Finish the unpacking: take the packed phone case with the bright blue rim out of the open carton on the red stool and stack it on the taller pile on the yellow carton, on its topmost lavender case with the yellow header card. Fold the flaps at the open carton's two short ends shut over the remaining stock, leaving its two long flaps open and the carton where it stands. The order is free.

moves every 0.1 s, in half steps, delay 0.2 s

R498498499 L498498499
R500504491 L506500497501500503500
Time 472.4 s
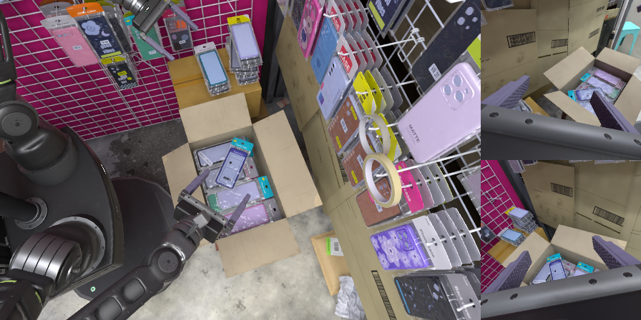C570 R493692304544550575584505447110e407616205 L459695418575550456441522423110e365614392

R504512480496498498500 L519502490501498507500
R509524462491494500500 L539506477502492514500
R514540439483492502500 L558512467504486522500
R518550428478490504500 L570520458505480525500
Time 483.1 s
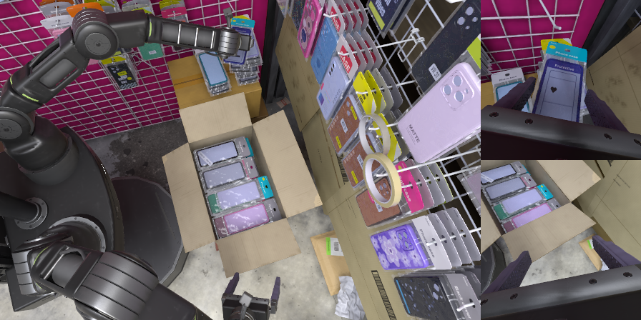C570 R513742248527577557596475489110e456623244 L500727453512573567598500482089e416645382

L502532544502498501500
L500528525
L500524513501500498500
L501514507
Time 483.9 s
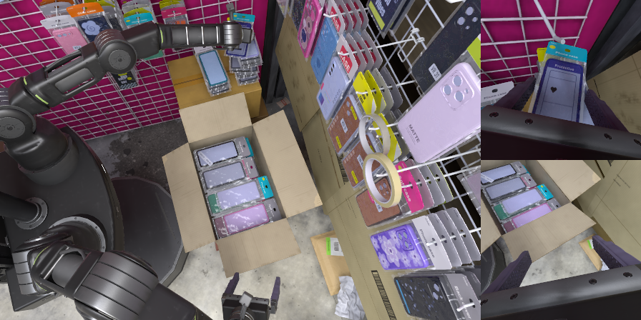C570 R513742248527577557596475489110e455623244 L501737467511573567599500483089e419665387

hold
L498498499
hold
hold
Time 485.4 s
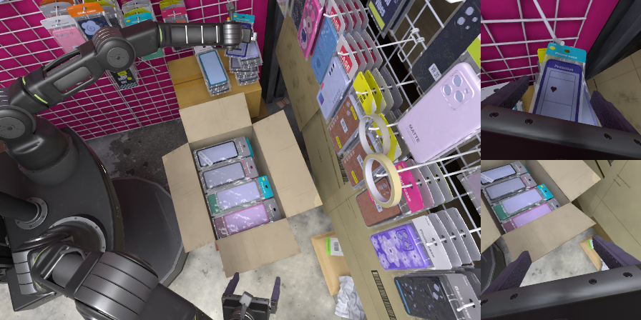C570 R513742248527578557596475489110e456623244 L501735466511573568599500483110e419662387

L469442421499518506500
L464464413492518503500
L459486411482516495500
L458506421474512489500
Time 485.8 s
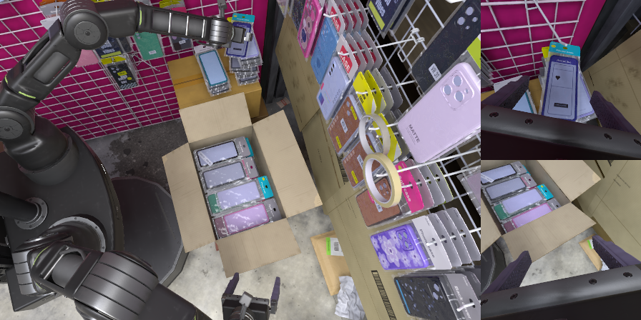C570 R513742248527577557596475489110e456623244 L496722452518574564596500473110e410637384

L461520432471506482500
L466528444468502479500
L469532448469502477500
R501504498501498498500 L472534449469502477500
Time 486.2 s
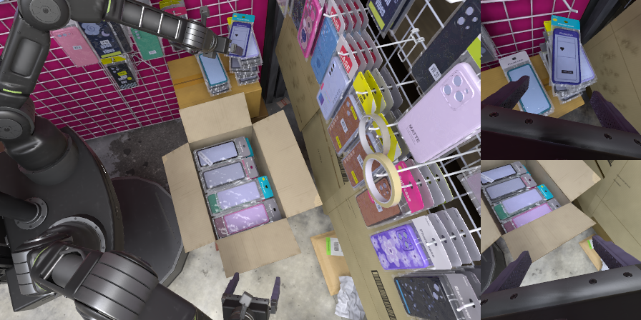C570 R513742248526577557596475489110e456623244 L487722435529581550593487466110e397623385

R505514494500496496500 L473536452471502478500
R514532487500494491500e527536496 L479536455472502476500
R522548484502492488500e536552492 L485540456472500476500
R524558492500492487500e536558487 L489544456473502479500e530498473
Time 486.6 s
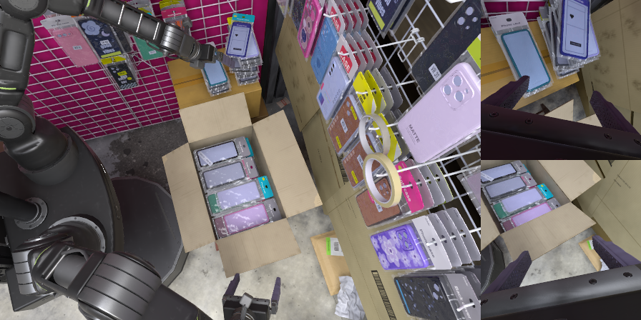C570 R514744247527577558596474491110e457625244 L481730424544584531588464470110e388618388

R524560501498492486500e532556490 L495544459474502480500e550504461
R523558512498494487500 L506544463475502478500e550522483
R519552524496494491500 L517552468476502476500e544542512
R516540531 L525550477481502481500e542550520
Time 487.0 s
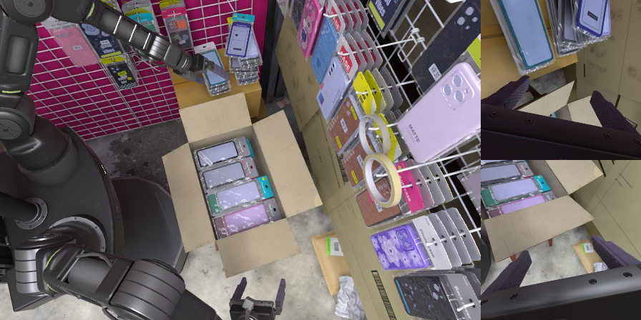C570 R519756246530574560594465497110e465637242 L479739415558580514581445479110e392618383

R512530529 L532544485489502490500
R507518522 L528530490
R503510515 L519516494
R500500509 L509504496
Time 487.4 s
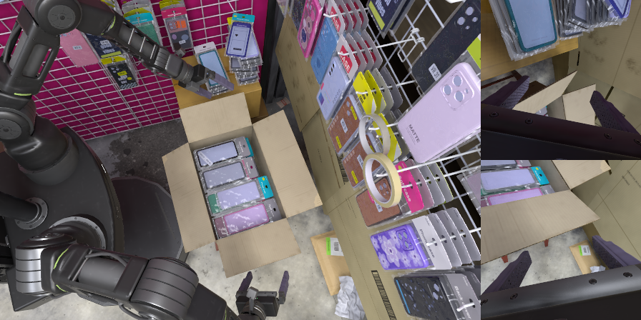C570 R523766252531574560592461500110e469645243 L485750410568573502572432486110e401627385

R497494510 L505498491
R493478512 L504486484
R492462516 L505474478
R491444527 L507462465498500499500
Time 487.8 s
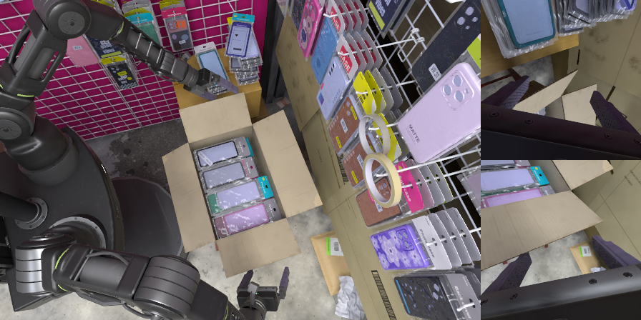C570 R524767254531574559592461500110e469645244 L488752408568573502572432486110e404630385

R487434538 L512456452
R482432552 L517456441496502500500
R478438563502500501500 L520460432492502498500
R476452576e465452527 L521474425490502497500e503486472
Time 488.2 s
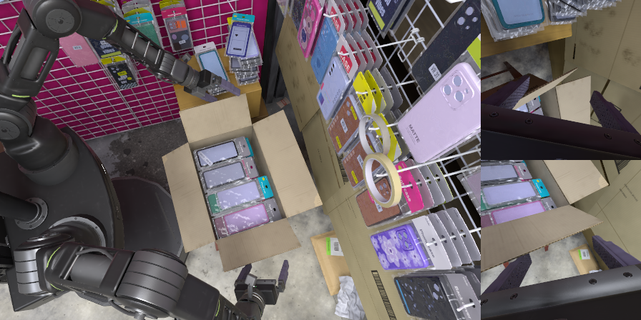C570 R522756260532574559592461500110e464634247 L490745401569573502572432487110e402624380

R473466581e472462528 L524488420489502499500e517494464
R473482585502500501500e478474525 L524502420489502499500
R472496587504500502500e488486523 L523514422490502497500
R472512584e499500527 L523528426490502497500
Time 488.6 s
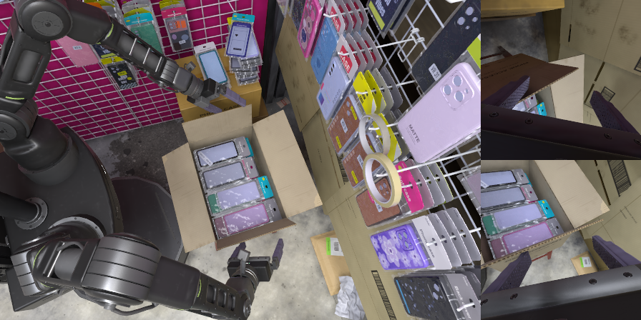C570 R517746275531574560592461499110e456623252 L495739385569572496572431490110e402620374

R472526583 L521538430488502498500
R473542576502500501500 L516550439488502498500
R475554568 L514558448490502497500
R482560552502500501500 L511558463492502498500
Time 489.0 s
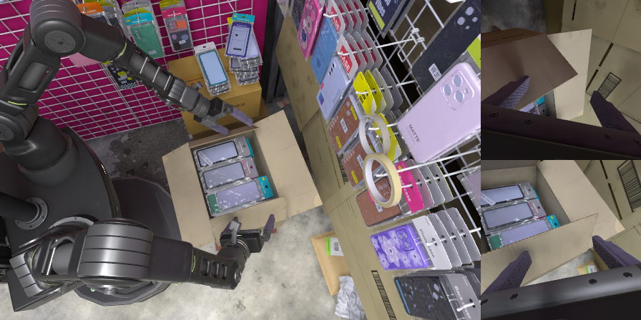C570 R511748294531573561593462499110e455622258 L501745368570571489571429495110e410625368

R488558536 L506552476494502499500
R491550522502500501500 L502542488
R493538512 L500534491498500499500
R495526504 L499522497498500499500
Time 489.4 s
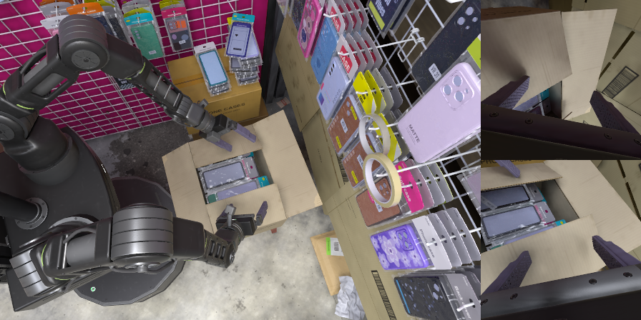C570 R507761306530573562593463498110e461631265 L503758360571569484570428498110e418635366

R498516504 L498514499
R499506502
hold
hold
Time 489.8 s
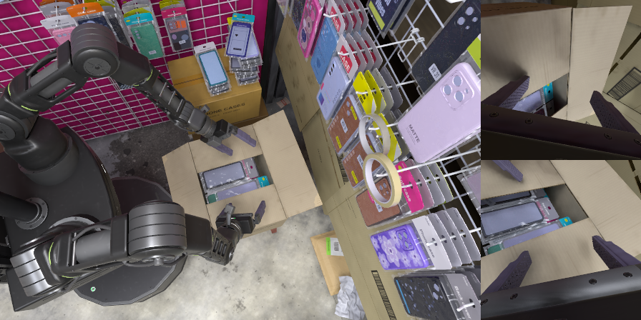C570 R507768308530573562593463498110e465637267 L504764358571569483569428499110e421640366

R498478499 L498478499
R496454498 L496454500
R490426497 L490426497
R484412496e449428478 L484412496e454432501
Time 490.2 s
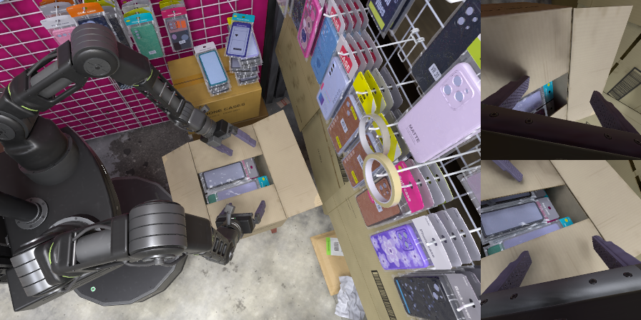C570 R507767308530573562593463498110e464635267 L504762358571569483570428499110e420639366

R482422495 L482422495
R484446496 L484448496
R491474500 L491474495
R496492500
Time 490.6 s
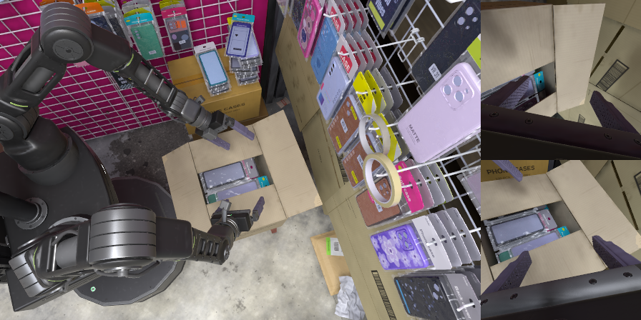C570 R504750307530573562593463498110e454621262 L501746358571568483569428499110e411625366

L500498500
hold
hold
hold
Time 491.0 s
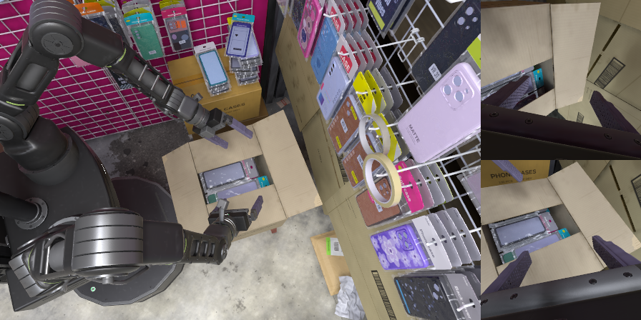C570 R503747307530573562593463498110e452619260 L500743357571569483570428499110e409623366

hold
L500498500
hold
hold
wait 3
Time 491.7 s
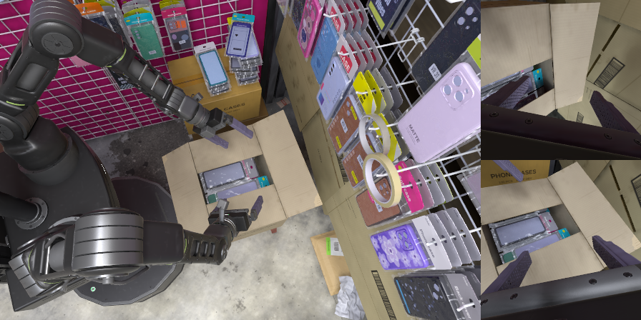C570 R503747307530573562593463498110e452619260 L500743357571569483569428499110e409623366

hold
hold
hold
hold
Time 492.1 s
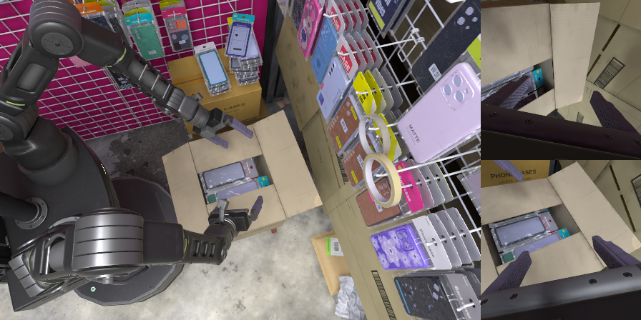C570 R503747307530573562593463498110e452619260 L500743357571569483569428499110e409623366

hold
hold
hold
hold
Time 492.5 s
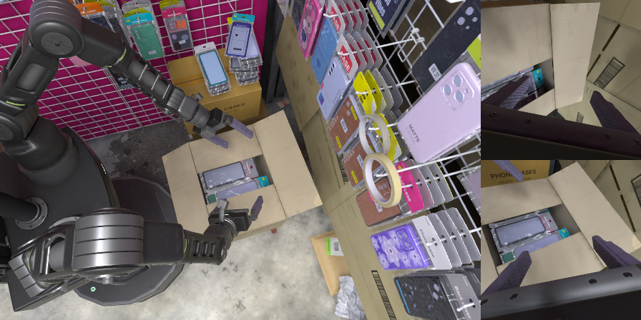C570 R503747307530573562593463498110e452619260 L500743357571569483569428499110e409623366

done
